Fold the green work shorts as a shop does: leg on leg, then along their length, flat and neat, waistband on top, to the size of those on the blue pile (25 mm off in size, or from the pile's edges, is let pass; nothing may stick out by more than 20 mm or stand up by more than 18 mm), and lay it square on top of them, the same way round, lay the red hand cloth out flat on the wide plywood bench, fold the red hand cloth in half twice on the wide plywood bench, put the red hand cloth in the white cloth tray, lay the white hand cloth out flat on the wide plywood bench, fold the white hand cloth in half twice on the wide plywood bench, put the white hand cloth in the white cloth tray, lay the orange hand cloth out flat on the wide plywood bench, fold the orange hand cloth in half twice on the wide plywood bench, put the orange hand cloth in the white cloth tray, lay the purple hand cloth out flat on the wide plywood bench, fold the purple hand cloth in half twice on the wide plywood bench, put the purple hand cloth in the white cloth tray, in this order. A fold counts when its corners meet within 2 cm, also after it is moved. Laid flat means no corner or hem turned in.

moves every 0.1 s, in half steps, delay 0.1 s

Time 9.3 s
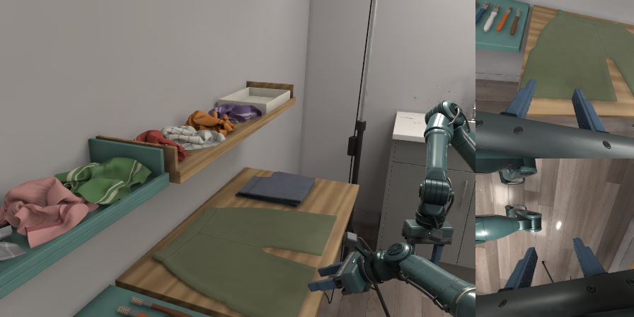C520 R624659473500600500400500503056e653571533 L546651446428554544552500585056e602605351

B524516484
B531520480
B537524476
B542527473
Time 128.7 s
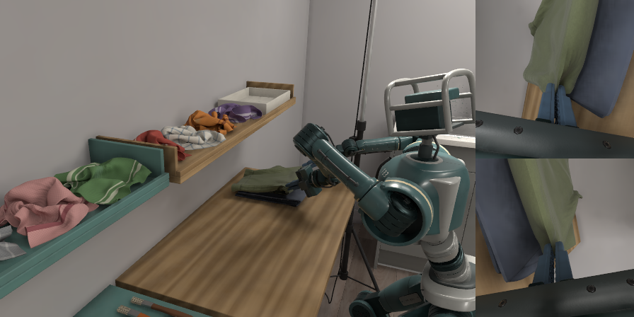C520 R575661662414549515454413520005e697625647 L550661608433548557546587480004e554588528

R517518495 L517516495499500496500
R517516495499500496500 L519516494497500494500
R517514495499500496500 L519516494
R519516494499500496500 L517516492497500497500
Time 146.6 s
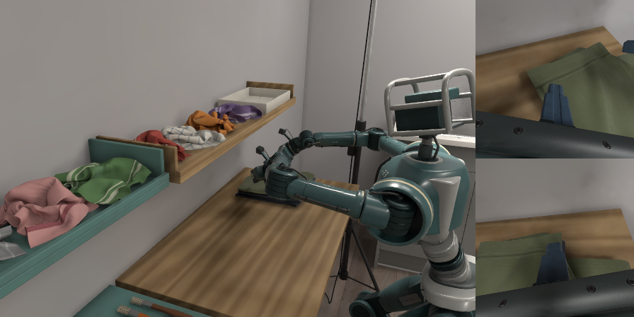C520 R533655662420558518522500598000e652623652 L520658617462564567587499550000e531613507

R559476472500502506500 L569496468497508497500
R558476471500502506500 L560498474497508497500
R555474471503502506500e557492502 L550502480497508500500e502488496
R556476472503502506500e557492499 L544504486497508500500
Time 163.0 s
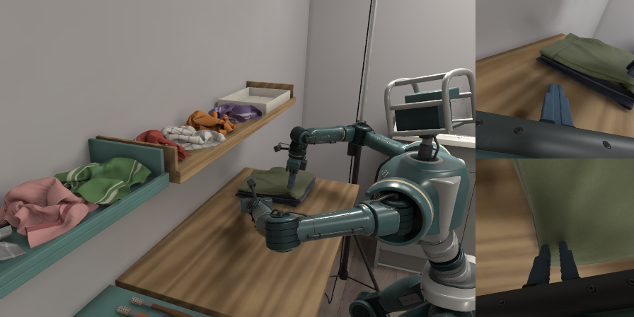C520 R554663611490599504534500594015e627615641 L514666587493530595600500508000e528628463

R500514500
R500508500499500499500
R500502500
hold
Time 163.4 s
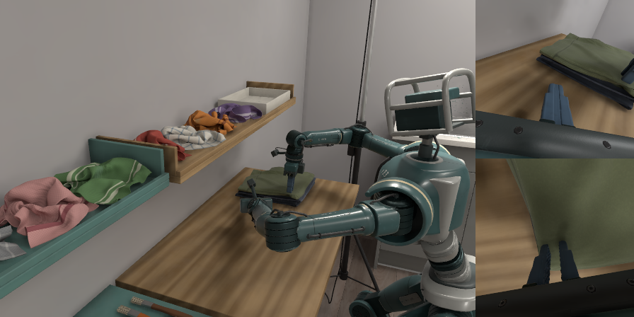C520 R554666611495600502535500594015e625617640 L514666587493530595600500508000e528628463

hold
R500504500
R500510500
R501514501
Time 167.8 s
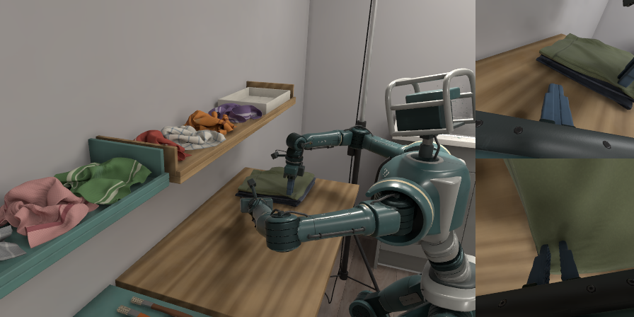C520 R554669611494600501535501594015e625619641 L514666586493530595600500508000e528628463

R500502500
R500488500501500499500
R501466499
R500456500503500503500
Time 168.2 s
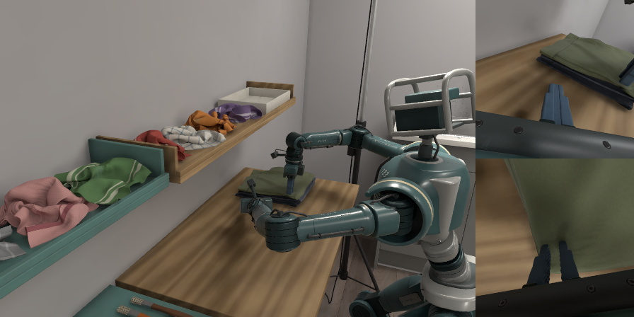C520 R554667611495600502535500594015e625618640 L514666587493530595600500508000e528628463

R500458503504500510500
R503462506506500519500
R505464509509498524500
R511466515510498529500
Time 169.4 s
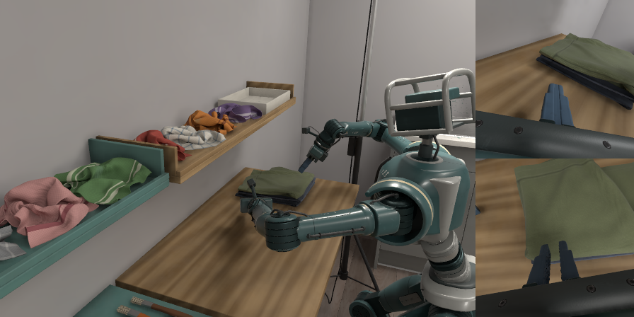C520 R565647620448584518532500595015e655614652 L514666587493530595600500508000e528628463

R501500501
hold
hold
hold
R496494493501498501500 L505496490499496499500
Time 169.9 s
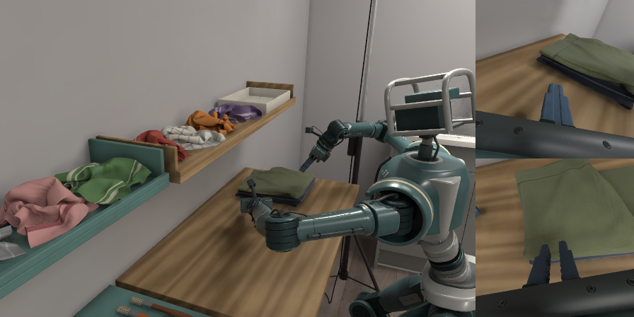C520 R566647620446582518532500595015e657614652 L514666587493530595600500508000e528628463

R491484487501498501503 L512490478496492498510
R482470475501496504500 L523480460493488498507
R474460467503494509500 L530470444489484497507
R472454461501494510500e468474489 L530462439486480497500
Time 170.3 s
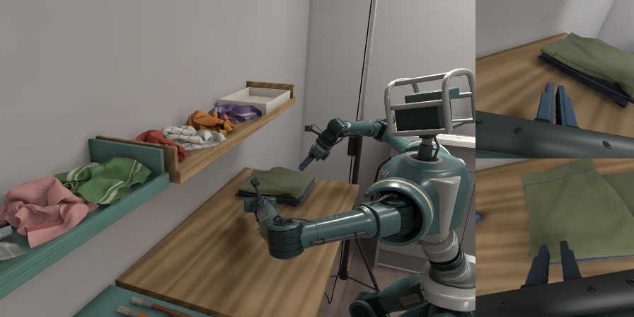C520 R564644618445581518530500595018e654613651 L517663582488533594599499513007e530630457

R472454461501494510500 L527460441487478498503
R472456461503494509500 L520456443487478498500
R474458464503494509503 L512456448486478497500
R476460465503494509500 L500450453487476495500e508464482
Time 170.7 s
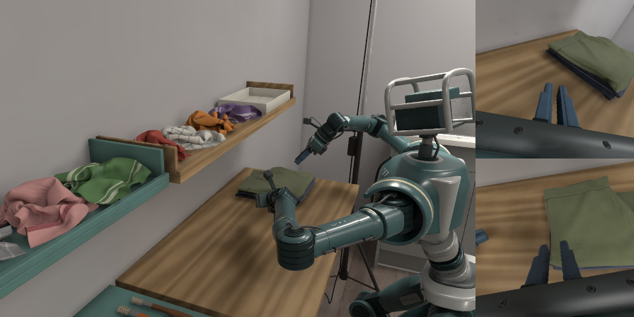C520 R558634609438577517526500597018e646607649 L523654568473542587596500530008e534628446

R476462468503494509500 L491448459489472494505e506464489
R477464470501494507500 L487446460490470493500
R478466471501496507500 L487442460490470493503
R478466471501496507500 L486438461490470493500
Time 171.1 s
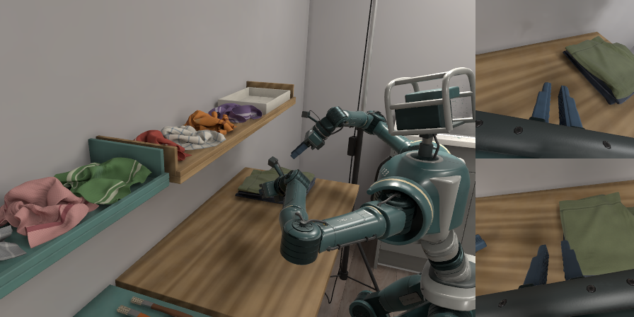C520 R552625602433573515521500598021e640603645 L522643558458551576587499549013e536621443

R480466472501496507503 L487434463490470493500
R481470474501496507500 L486432464492468494500
R481470474501496510500 L484428463492468494505e497458520
R482472475500496508500 L486428464490470493500e499450523
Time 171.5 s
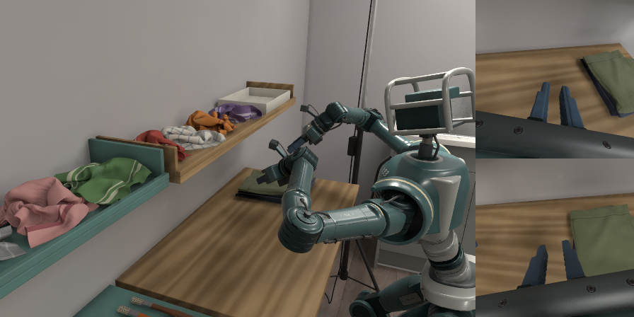C520 R548618596429569514519500598024e635600642 L519628550445558561573498568016e535614445

R485476481501496507500 L487432468492472494500
R489482485 L489448477493480496500
R493488490500498503500 L495466486497488497500
L497484494499494499500
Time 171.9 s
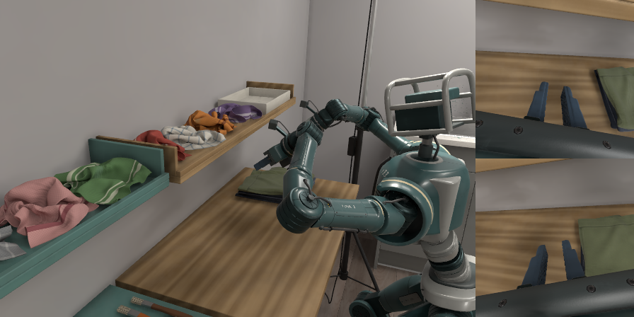C520 R544612591425565512516500599024e632598639 L516614543438564545558499581021e535605449

L499496499
hold
hold
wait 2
B500502501
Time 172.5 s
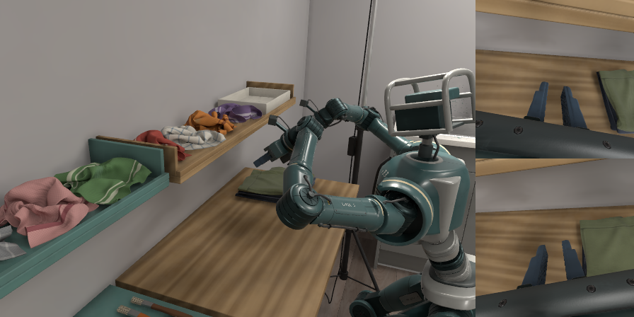C520 R544612591424564512515500599024e631598639 L516612542437564543556500583021e535604450

B499506502
B497511504
B496516506
B496520508
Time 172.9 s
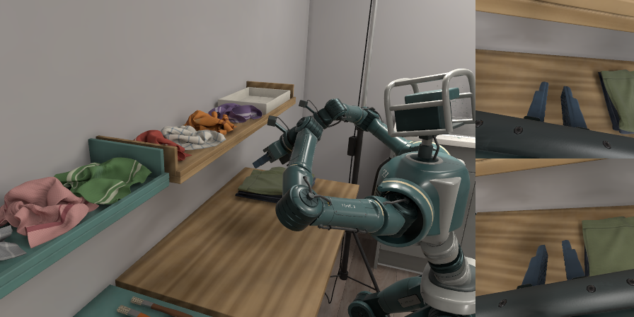C520 R543612588424564511515500599024e630598637 L515612539437564543556500583021e534604447

B495523509
B494526511
B493530512
B493532513
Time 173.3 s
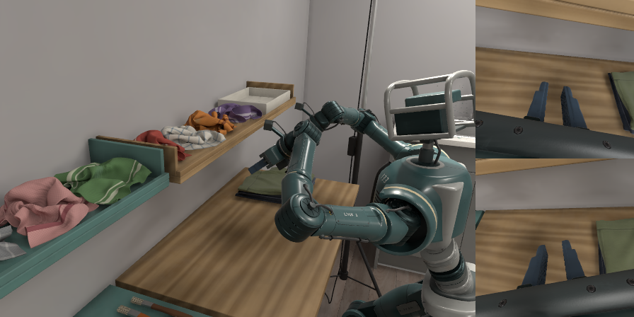C520 R537612575424564509512500599024e623598627 L511612526435564541553500585021e533604435

B492534513
B492535514
B491536514
B491536514
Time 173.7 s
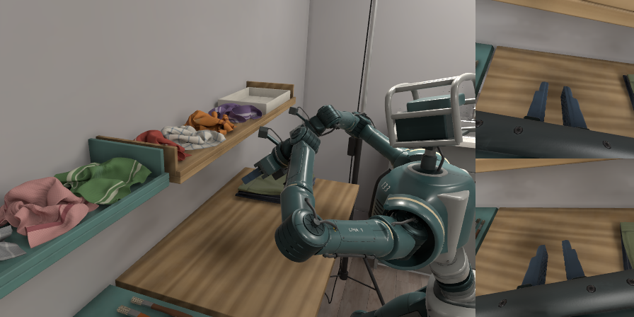C520 R530612556424564506508500600024e613598611 L505612506434564538550500587021e531604415

B492537514
B492536514
B492535514
B493532513
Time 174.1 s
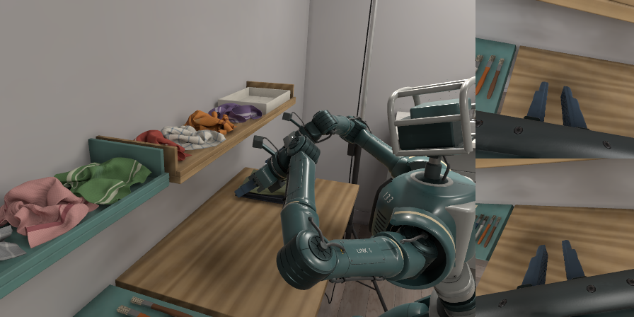C520 R522612535424565503504500600024e603598594 L500612484432564535546500589021e530604395

B493530512
B493527511
B494525510
B496521508
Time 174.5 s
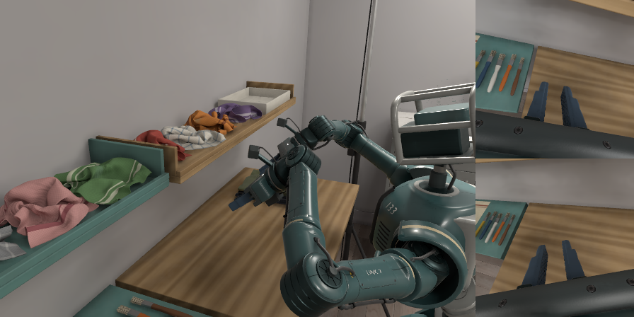C520 R517612517424565500500500600024e596598579 L497612465431564533542499591021e530604378

B497517507
B497513505
B498508503
B499504502
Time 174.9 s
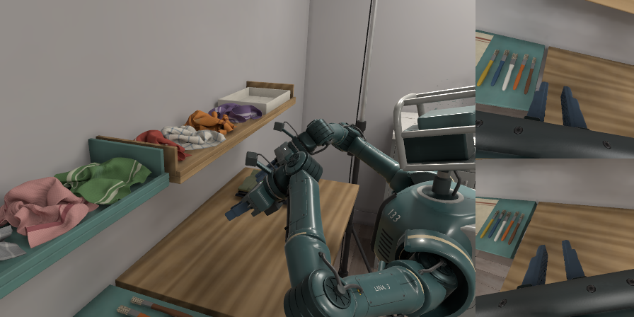C520 R514612507424565498498500600024e592598571 L495612454430564531540499591021e530604367

hold
hold
hold
R500496500 L500496500
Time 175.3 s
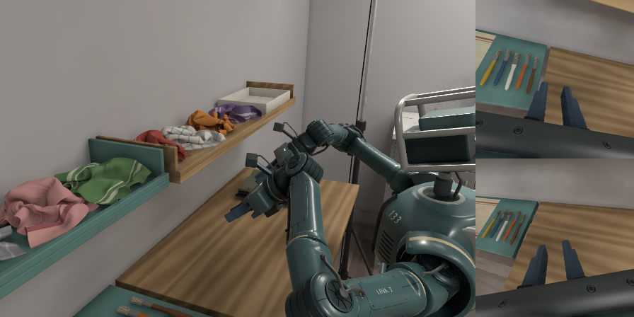C520 R514612506424564498497500600024e591598570 L495612453430564531540500592021e531604366

R500486500e500486500 L500486500e500486500
R500474500e500474500 L500474500e500474500
R500464500e500464500 L500464500e500464500
R500458500e500458500 L500458500e500460500
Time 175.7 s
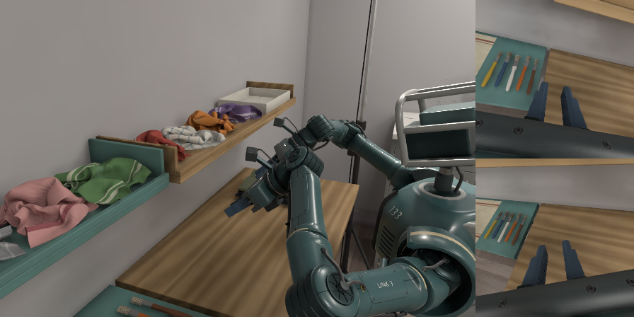C520 R514607506424564498497500600024e591595570 L495607453430564531540500592021e531601366

R500450500e500454497 L500450500e500454503
R501454499e499458499 L500454500e499458501
R500458500e500458500 L500458500e500458500
R500460500e500458500 L500460500e500458500
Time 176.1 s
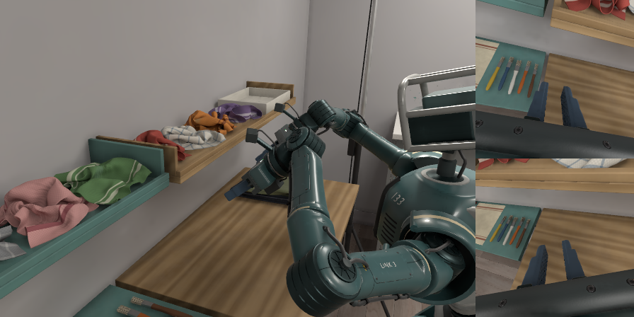C520 R514597506424564498497500600024e591585569 L495597453430564531540500592021e530591367

R500458500e500458500 L500458500e500458500
R500458500e500458500 L500458500e500458500
R500458500e500458500 L500458500e500458500
R500460500e500460500 L500460500e500458500
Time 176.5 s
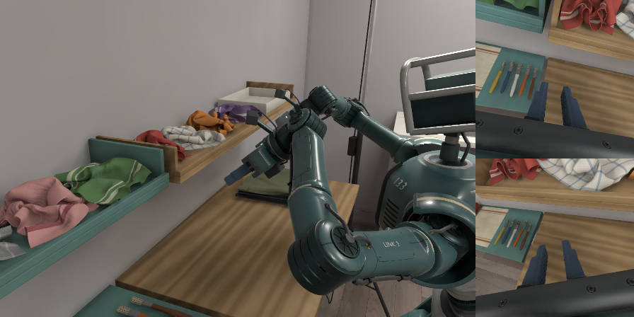C520 R514587506424564498497500600024e591576569 L495587453430564531540500592021e531582367

R500460500e500460500 L500460500e500460500
R500462500e500460500 L500462500e500460500
R500460500e500460500 L500460500e500460500
R500460500e500460500 L500460500e500460500
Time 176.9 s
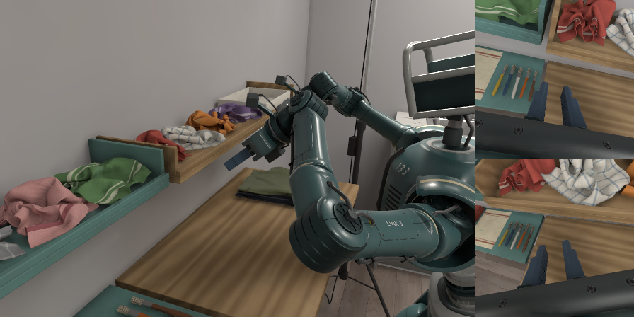C520 R514579506424564498497500600024e591567569 L495579453430564531540500592021e531573367

R500460500e500460500 L500460500e500460500
R500460500e500460500 L500460500e500460500
R500466500e500462500 L500466500e501462499
R500474500e500468503 L500474500e500466497
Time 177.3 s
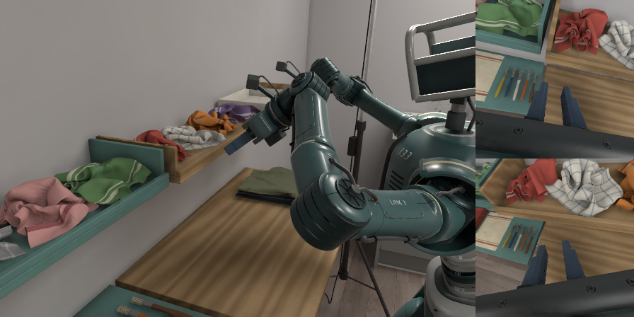C520 R514570506424565498497500600024e591558569 L495570453430564531540500592021e531564367

R500486500e500482503 L500486500e500482497
L500496500
hold
hold
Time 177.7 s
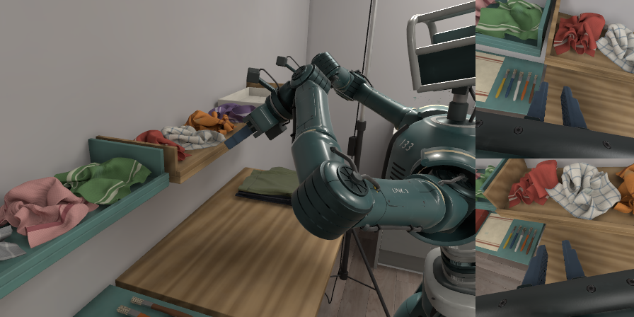C520 R514567506424565498497500600024e591553570 L495567453430564531540500592021e531559366

R500498500
hold
R493500498 L499500501
R483500494 L494500500
R465502489 L487500501500498500500
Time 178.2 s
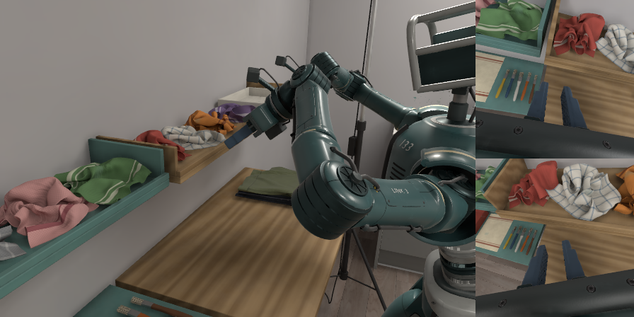C520 R513567505424564498497500600024e591553569 L495567453430564531540500592021e531559366

R445504485 L479500504500496500500
R433506481 L473500506
R427510481 L469500507500496500500
R427512483 L466500507
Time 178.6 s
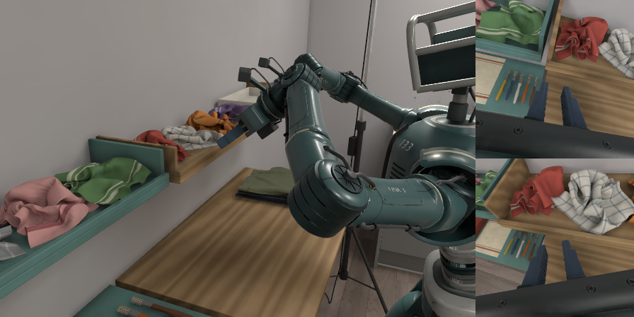C520 R500568502424565498497500600024e584554563 L490567454429564529538500592021e530559368

R428512485 L463500510500496500500
R430516486 L460504510500494500500
R431522488 L459508511499492501500
R434526491 L457516513500492500500
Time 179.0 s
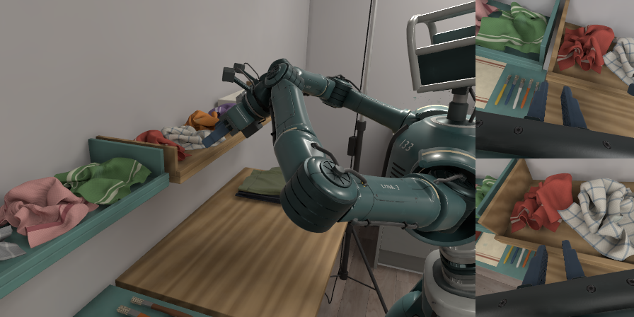C520 R484572499424565498497500600024e576556554 L481568456428565526534500594021e527560371

R437532494 L456524514501490501500
R448532494 L460526513501492501500
R465526497 L471520508500494500500
R482514498 L486510505500496500500
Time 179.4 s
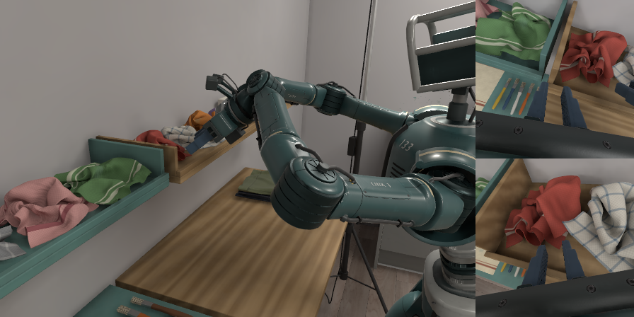C520 R472579497424565498497500600024e570560546 L472573459427565522528500596021e524561376

hold
L500500500
hold
R499500501500502500500
hold
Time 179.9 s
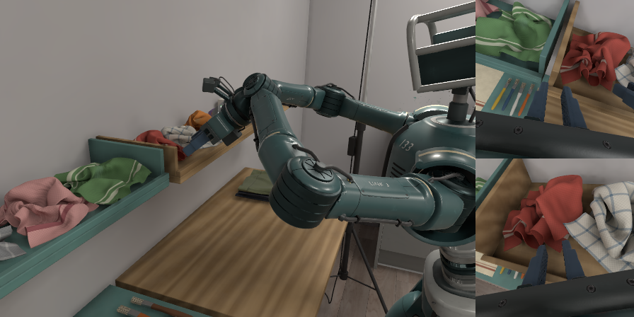C520 R470580497424564498497500600024e569561544 L471574459426564521527500596021e524562377

hold
R494508500500500503497
R487516501500500503494
R483524502498500504500
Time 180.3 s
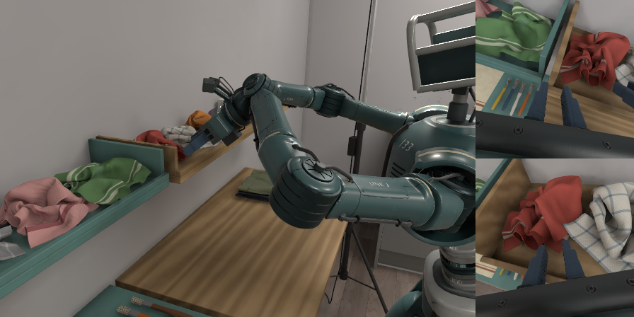C520 R470580497423564498498500600023e569562544 L471574459426564521527500596021e524562377

R482524501500500506500
R483522499501500504500
R486518500
R492512500
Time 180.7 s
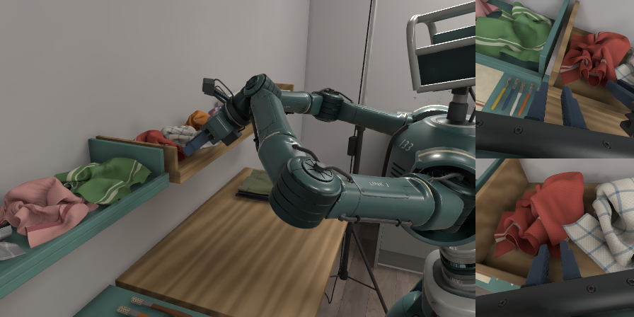C520 R466585497421561498498500600018e568565543 L471574459426564521527500596021e524562377

R494506500
hold
hold
hold
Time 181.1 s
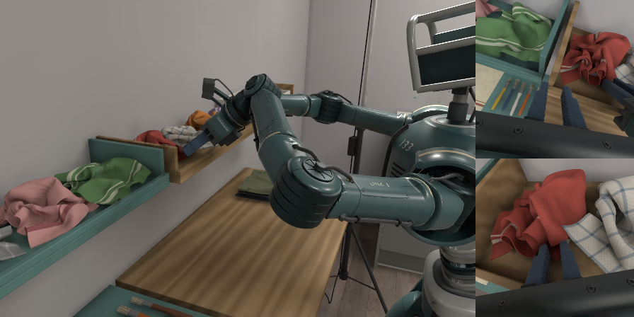C520 R464587497421561498498500600018e567566542 L471574459426564521527500596021e524562377

R500502500
R500504500
hold
R500506500
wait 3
R500508500
hold
hold
R500508500500500497497
hold
hold
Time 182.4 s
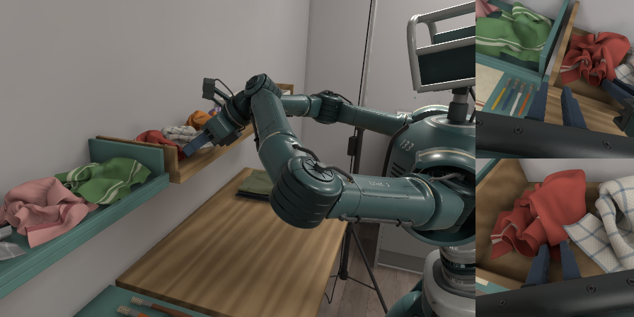C520 R464587497420561498498500600017e567566542 L471574459426564521527500596021e524562377

R500506500
R500506500499500499497
hold
hold
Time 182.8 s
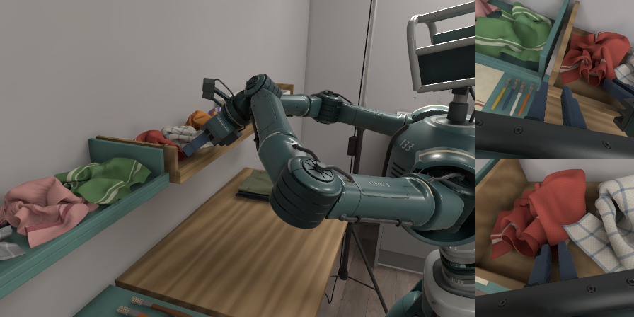C520 R465587497421561498498500600012e567566543 L471574459426564521527500596021e524562377

hold
R500508500501500499497
hold
hold
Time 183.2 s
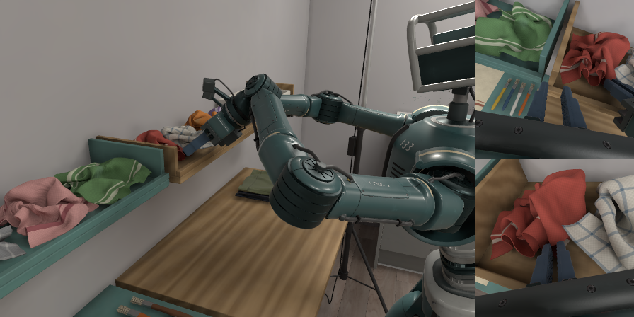C520 R465587497420560498498500600009e567566543 L471574459426564521527500596021e524562377

hold
R500506500500500497497
hold
R500508500499500499506
hold
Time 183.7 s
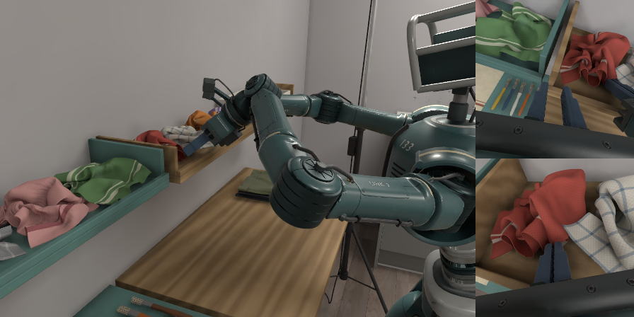C520 R465587497421561498498500600002e567566543 L471574459426564521527500596021e524562377

R500506500500500497503
hold
hold
R500508500
